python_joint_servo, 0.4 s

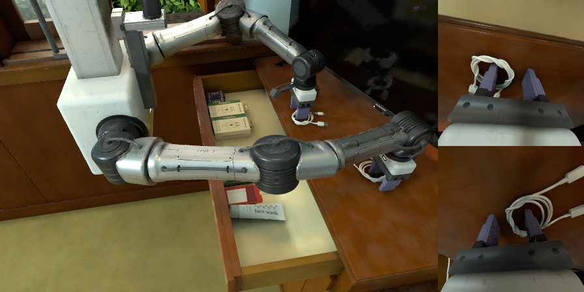R joints 99 23 -105 37 104 -90 13, 718 -307 134, 0 0 -100, 0 100 0, 48. L joints 107 10 -109 75 110 -80 60, 587 7 134, 0 0 -100, 0 100 0, 48. Torso joints 175. Base. Camera 234 -759 802, 7 69 -72, 99 -13 -3
right.servo_j([1.725, 0.397, -1.832, 0.645, 1.816, -1.566, 0.228])
right.gripper.move(0.048)
left.servo_j([1.865, 0.179, -1.897, 1.307, 1.927, -1.396, 1.049])
left.gripper.move(0.048)
torso.move(0.175)
base.move(0.000, 0.000, 0.000)

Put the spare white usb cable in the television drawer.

right.servo_j([1.730, 0.401, -1.834, 0.658, 1.810, -1.565, 0.236])
right.gripper.move(0.008)
left.servo_j([1.865, 0.180, -1.895, 1.307, 1.927, -1.398, 1.048])
left.gripper.move(0.008)
